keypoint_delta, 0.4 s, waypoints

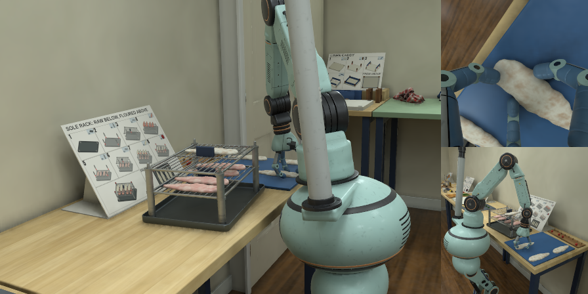R 226 478 1590, 16 98 -6, -93 17 32, 50, tips 0 -28 133, 32 16 136, -31 15 136. Base. Camera 495, -1 23 97, 100 4 0

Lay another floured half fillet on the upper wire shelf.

R489450494486504505514498495t500498502i492498499m506498498 B500500500
